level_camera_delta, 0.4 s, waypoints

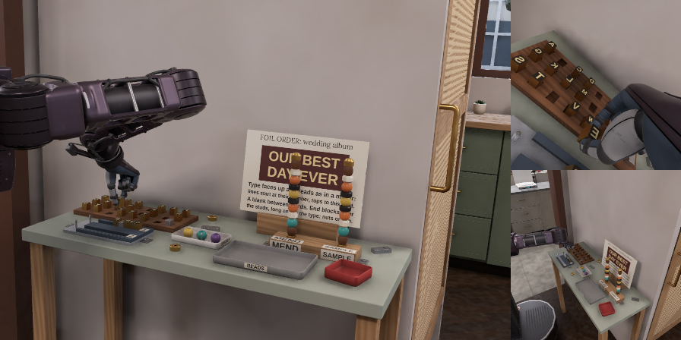R -313 393 1393, 0 100 1, 39 -1 92, 5, tips 13 27 104, 13 53 105, 6 38 53, -9 34 48, -18 34 43. Base. Camera 462, 1 21 98, 100 -5 0

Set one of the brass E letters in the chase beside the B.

R488524472499501500495t501511496i502488496m500500500r500501499l500500499 B500500500
